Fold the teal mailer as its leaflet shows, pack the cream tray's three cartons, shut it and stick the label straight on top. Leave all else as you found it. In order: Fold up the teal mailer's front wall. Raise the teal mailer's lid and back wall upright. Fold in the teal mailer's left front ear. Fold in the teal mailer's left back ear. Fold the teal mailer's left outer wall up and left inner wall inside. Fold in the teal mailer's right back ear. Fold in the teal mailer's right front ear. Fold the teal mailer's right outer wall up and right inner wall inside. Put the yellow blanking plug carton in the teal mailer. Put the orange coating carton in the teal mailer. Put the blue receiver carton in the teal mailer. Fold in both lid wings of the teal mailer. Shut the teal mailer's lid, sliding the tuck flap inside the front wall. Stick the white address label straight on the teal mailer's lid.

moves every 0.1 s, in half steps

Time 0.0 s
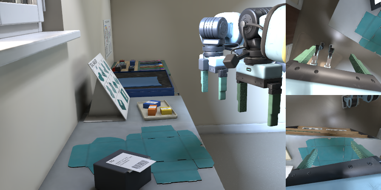C513 R557567520500600499527500404110e614526571 L566562437499600500472500596110e600525370

hold
B500499500
B499497499
B499493498
B498490497
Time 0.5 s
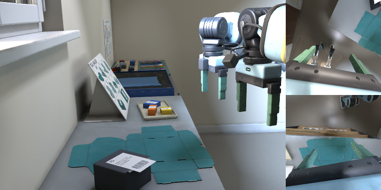C513 R557567521500600500527500404110e614526572 L566562438499600500472500596110e600525372

B498486496
B497483495
B497480495
B496478494
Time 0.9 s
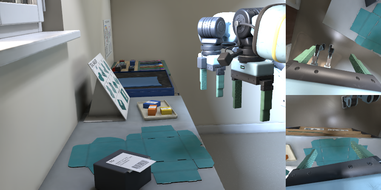C513 R557567530500600500525500403110e615526580 L565562447499600500473500596110e598525380

B496475493
B495472492
B495470492
B494468491
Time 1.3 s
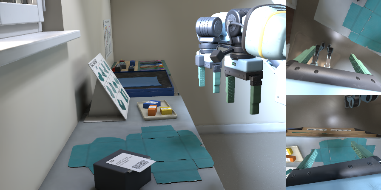C513 R558567543500600500524500403110e616526594 L564562460499600500475500597110e595525394

B494466491
B494465490
B493464490
B493462490
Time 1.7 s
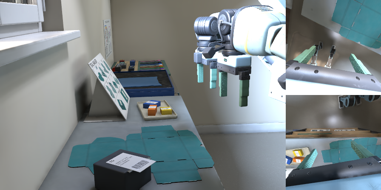C513 R559567561500600499521500402110e619526611 L563562478499600500478500598110e592525412

B493462490
B493462489
B493462489
B494461489
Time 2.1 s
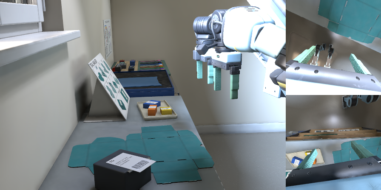C513 R562567585500600499517500401110e623526630 L562562501499600500482500598110e589525431

B494462489
B493463490
B493464490
B494465490
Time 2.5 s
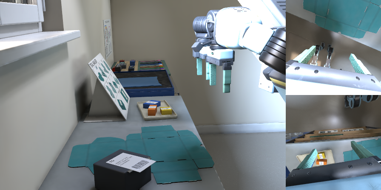C513 R564567602500600499514499401110e627526648 L562562519499600500485500599110e587525451

B494467491
B495469492
B495471492
B495473492
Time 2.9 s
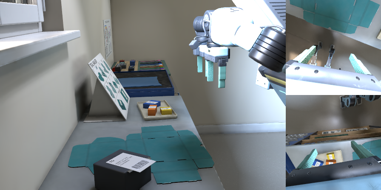C513 R567567620500600499512499401110e631526663 L563562537499600500487500599110e586525467

B496476493
B496479494
B497481495
B497484496
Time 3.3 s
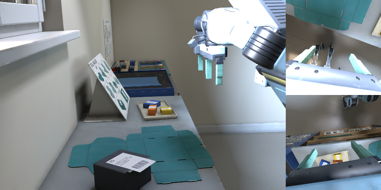C513 R570567634500600499509499400110e634526674 L564562551499600500489500599110e585525479

B498488497
B499491498
B499494498
hold
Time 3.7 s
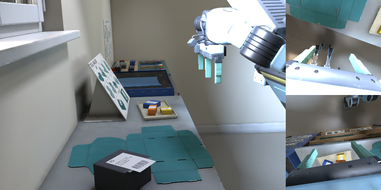C513 R571567639500600499509499400110e636526679 L564562556499600500490500600110e585525484

hold
hold
hold
hold
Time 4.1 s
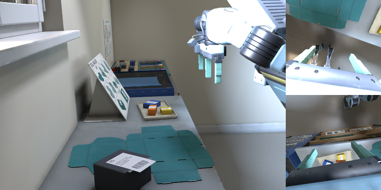C513 R571567639500600500509500400110e636526679 L564562556499600500490500600110e585525484

hold
hold
R452510525503492527460 L441494523513518527475
R403518550508484552460 L378486545525536553500
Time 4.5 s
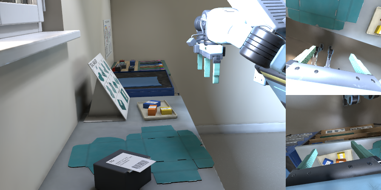C513 R567568641492600501511502401103e636529680 L559561558491599505496495600109e585525484

R390514554512480562460 L360474550525542563500e496508493
R393504549517478561460 L365462542518544567500e499502488
R400494540521476560460 L375446533512544572500e498502489
R404486533524472558460 L385438526503542573500e498504489
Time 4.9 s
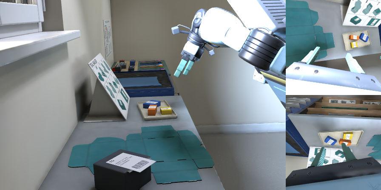C513 R544569652449586507522521405045e635545686 L530553567451583527533489594085e584527483

R409478522526470557460 L395430522496540573500e501500490
R417472512529470555469 L406424517489538574500
R427464498531470554500 L420420513485536575500
R435460486534470552500 L432420509479534574500
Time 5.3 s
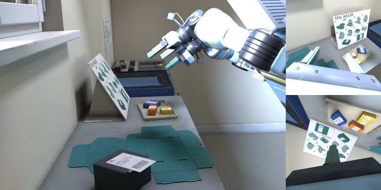C513 R526564655418557507528550418000e630566688 L510537572424551541557521579085e583527481

R445458474535470549500 L445420508474530573500e503494491
R456456462537468548500 L455420508471528575500e504490492
R465456451538468547500 L468424509467526573500e506492491
R471458442540468546500 L477430508464522572500e504496492
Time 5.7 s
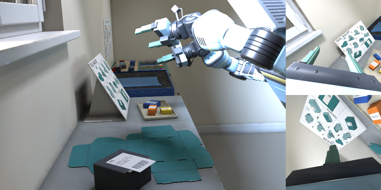C513 R516555648403525498522579443000e627575687 L501521574416517552548567557085e584526480

R480458434539470544500 L487436509463520570500
R490458427539470544500 L495442511460518570500
R500464421539470544500 L502452511459516568500
R506468415542468544500 L508460512457514569500
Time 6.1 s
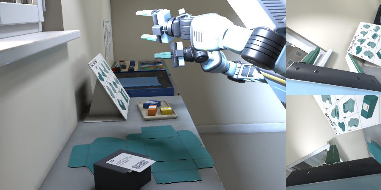C513 R513546632402496478502596474000e624580685 L499508576423491563510596527085e584526479

R512472410542470544500 L512470511456512568500
R520478407540472543500 L516478513455512566500
R529484404540472543500 L520486516455512566500
R537490404540470543500 L522496514455510566500
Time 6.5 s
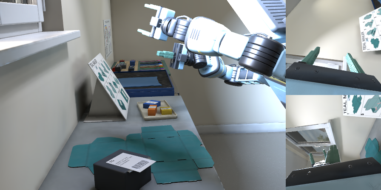C513 R517541612414477453473596503000e619583683 L503503579438478575461592495085e582531477

R541496403540470543500 L523508513453510567500
R547502404542472544500 L523518513451510567500
R551510406540474543500 L521528510451508564500
R553518410540474543500 L520536508451510564500
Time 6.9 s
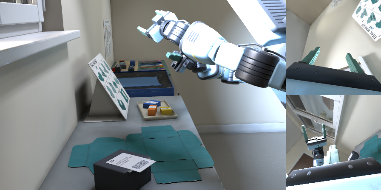C513 R527541590436472429441578522000e614580682 L508507582454481587422555471085e579538476

R557524412542472544500 L518546505451512564500
R559530415542472544500 L516554502448512563500
R559538420542474544500 L512562497447512562500
R559544427539474544500 L509568492446514560500
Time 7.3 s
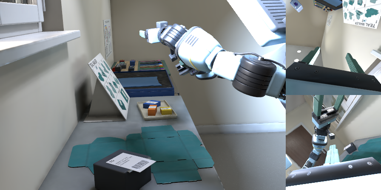C513 R539547571461480410415544528000e608573680 L511519582468498595405499468085e577544475

R558550432540474546500 L504576485445516558500
R556556439540474546500 L500582478444516557500
R553560446540474546500e472460483 L494588470443518555500
R549562451540474546500e468458478 L492590462442520553500
